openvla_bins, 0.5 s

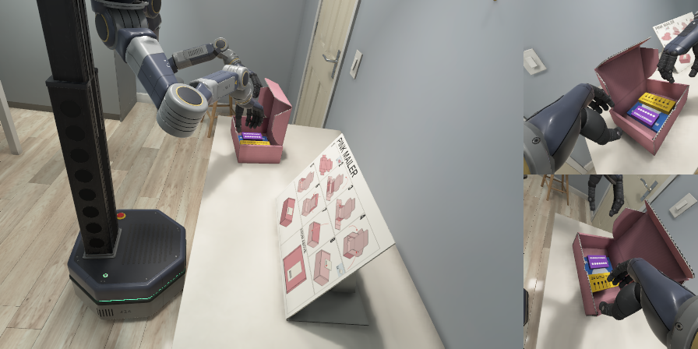R -63 -174 1171, -15 81 56, 51 -42 75, 44, tips 15 17 124, 21 76 125, 4 76 126, -12 76 122, -28 79 109. L -58 -330 1360, 5 99 12, -94 1 34, 44, tips 15 -17 125, 21 -76 126, 4 -77 125, -13 -77 121, -27 -79 110. Base. Camera 660, 15 -81 -56

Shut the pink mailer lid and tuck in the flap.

142 137 47 165 160 118 117 128 128 128 128 128 128 128 128 128 128 128 128 128 128 128 145 90 119 143 202 93 120 128 128 128 128 128 128 128 128 128 128 128 128 128 128 128 128 128 128
